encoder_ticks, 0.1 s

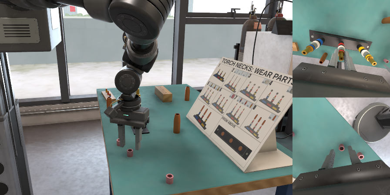R joints 81 46 -123 124 -60 -26 106, 352 -310 42, 1 0 -100, -83 56 -1, 42. L joints 105 -10 -128 104 -47 5 -161, 420 -7 138, 0 0 -100, -4 -100 0, 19. Torso joints 833. Base. Camera 240 -972 414, 23 92 -31, 97 -24 1
2975,2576,653,3460,1371,1750,3255,42,3245,1937,592,3235,1508,2110,211,19,833,0,0,2048

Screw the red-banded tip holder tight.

2975,2576,652,3461,1371,1750,3256,42,3245,1936,592,3234,1508,2110,211,34,833,0,0,2048
